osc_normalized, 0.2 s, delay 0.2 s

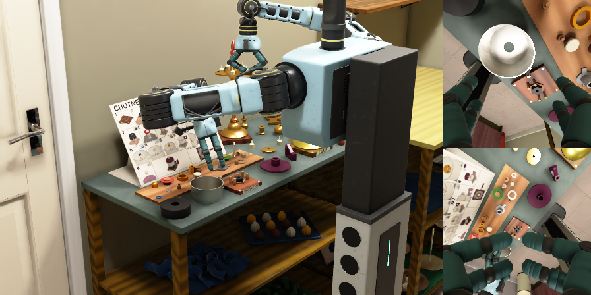R 478 -146 318, -8 11 -99, -83 -56 0, 10, tips 19 -13 107, 19 13 106, -19 13 106, -19 -13 106. L 391 108 129, -14 -19 -97, 80 -60 0, 101, tips 18 59 131, 19 -59 131, -19 -59 131, -19 59 131. Base. Camera -919 1446 887, 64 -67 -36, -73 -69 -1

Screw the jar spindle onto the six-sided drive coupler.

[0.033, -0.020, -0.241, 0.018, 0.022, 0.435, 0.72, 0.000, 0.000, 0.000, 0.000, 0.000, 0.000, 0.000, 0.000, 0.000, 0.000, 0.000, 0.000, 0.019, 0.157, 0.003, 0.081, -0.065, -0.036, -0.82, 0.000, 0.000, 0.000, 0.000, 0.000, 0.000, 0.000, 0.000, 0.000, 0.000, 0.000, 0.000, 0.000, 0.000, 0.000]
